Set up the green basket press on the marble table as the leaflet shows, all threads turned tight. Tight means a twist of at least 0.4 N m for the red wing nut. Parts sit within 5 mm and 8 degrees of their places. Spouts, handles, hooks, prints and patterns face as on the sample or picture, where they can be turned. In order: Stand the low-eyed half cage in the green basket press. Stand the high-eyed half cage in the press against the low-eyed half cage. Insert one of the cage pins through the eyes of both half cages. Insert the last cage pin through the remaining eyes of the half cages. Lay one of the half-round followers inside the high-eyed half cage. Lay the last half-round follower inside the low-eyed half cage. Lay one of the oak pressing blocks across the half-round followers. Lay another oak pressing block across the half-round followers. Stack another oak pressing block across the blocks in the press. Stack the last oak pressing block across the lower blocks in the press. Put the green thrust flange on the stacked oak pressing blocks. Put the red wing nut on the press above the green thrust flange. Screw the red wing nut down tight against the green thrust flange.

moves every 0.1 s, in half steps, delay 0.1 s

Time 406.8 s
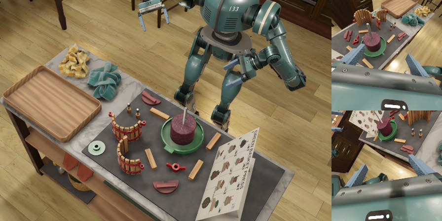C552 R499809614531559426406530486110e488779730 L577804532421562494501512599110e665829551

hold
B505501495
B517504483
B532507467
B544509454
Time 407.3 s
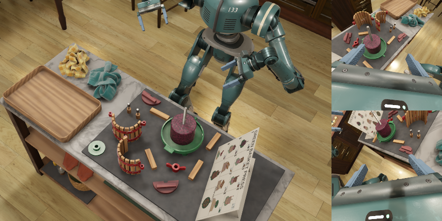C552 R495809613527559424405530490110e490779729 L569804527421561497506512599110e658829541

B551509448
B552509447
B547509452
B536507463
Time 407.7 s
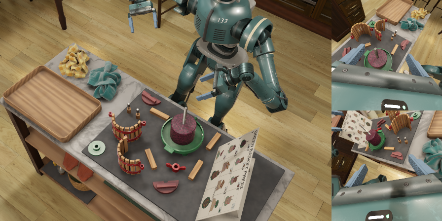C552 R483809608516559421405530504110e493779725 L543804512422562509520512597110e637829518

B521504478
hold
hold
hold
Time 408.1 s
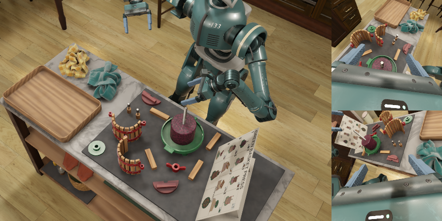C552 R478809607511559420405530509110e495779722 L533804508422562513526512596110e623829505

hold
hold
hold
hold
R500504500 L500504500
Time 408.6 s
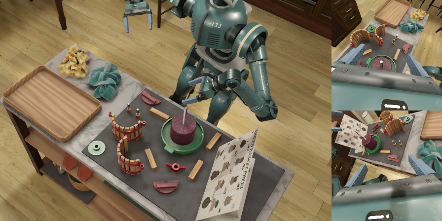C552 R478809607511559420405530509110e495779722 L533804508422562513525512596110e623829505

R500516500e500516500 L500516500e500516500
R500532500e500534500 L500530500e499532498
R500542500e500544500 L500542500e499542498
R500542500e500544500 L500542500e498544501
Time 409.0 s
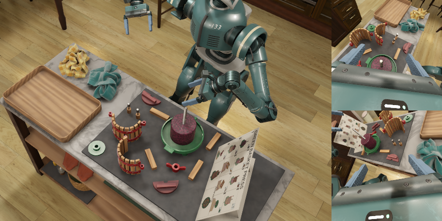C552 R478813607511559420405530509110e495783722 L533808508422562513526512596110e624832505

R500534500e500538500 L500534500e498536499
R500520500e500522500 L500520500e499520498
hold
hold
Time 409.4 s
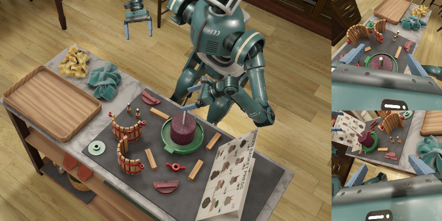C552 R478820607511559420405530509110e495791722 L533816508422562513526512596110e623840505

L500500500
hold
hold
Le485512504
Le462528512
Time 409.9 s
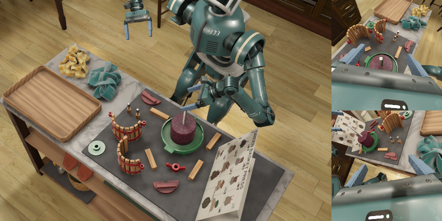C552 R478820607511559420405530509110e495791722 L533816508422562513525512596110e622841505

Le446536516
Le442536517
Le439532518
Le437528521
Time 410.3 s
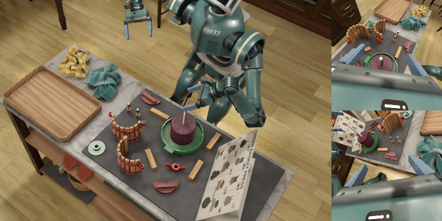C552 R478820607511559420405530509110e495790722 L533816508422561513526512596110e613847508

Le447520520
hold
hold
hold
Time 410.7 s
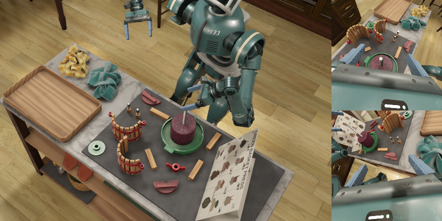C552 R478820607511559420405530509110e495790722 L533815508422561513526512596110e603851511

hold
L488504501501494498460e509494494
L471510501501488496460e517488487
L455516501500480494460e518480483
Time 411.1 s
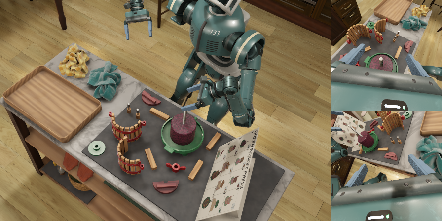C552 R478820607511559420405530509110e495790722 L531816508423562511523511597103e605850510

L443522503500472492460e509472479
L436526502500468492460e491472482
L435528503502468491460
L433528503504468491464
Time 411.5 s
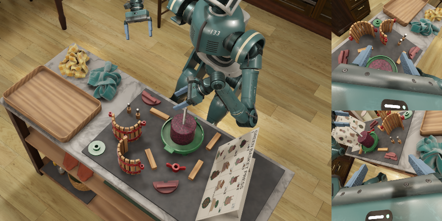C552 R478820607511559420405530509110e495790722 L519821508426567495502510599067e602845507

L433528503504466491500
L434528501504466491500
L435528496504468491500e448474499
L438528491504468493500e460460490
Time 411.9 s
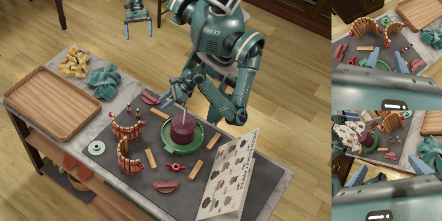C552 R478820607511559420405530509110e495790722 L504828508435573480478507597035e589841508

L440528485504466493500e462456489
L443530478506466492500e456460497
L445528473507468494500e455464501
L446528467507468494500e454466506
